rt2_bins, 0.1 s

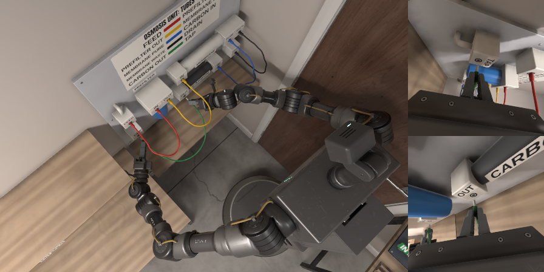R 674 64 1058, 66 43 -62, 6 -85 -52, 9. L 652 368 1048, 74 -67 8, -3 9 100, 9. Base. Camera 195 398 2321, 23 -20 -95, -64 -77 1

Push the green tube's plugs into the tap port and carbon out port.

0 128 128 128 128 128 128 254 128 128 128 128 128 128 255 128 128 128
